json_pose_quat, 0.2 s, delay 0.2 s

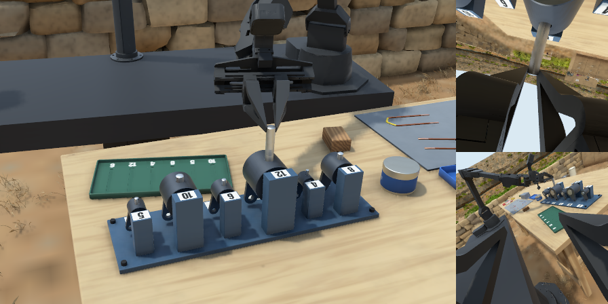R 262 -272 197, 36 93 -8, 91 -36 -20, 66. L 573 170 162, 93 -13 -35, 14 99 -1, 12. Camera 1215 -41 480, -86 20 -48, 22 97 1
{"right": {"position": [0.262, -0.272, 0.197], "rotation": [0.438, -0.644, -0.355, -0.518], "gripper": 0.066}, "left": {"position": [0.573, 0.170, 0.162], "rotation": [0.566, 0.056, 0.821, -0.044], "gripper": 0.012}}

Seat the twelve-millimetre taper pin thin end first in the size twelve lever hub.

{"left": {"position": [0.573, 0.169, 0.142], "rotation": [0.569, 0.058, 0.819, -0.041], "gripper": 0.002}}
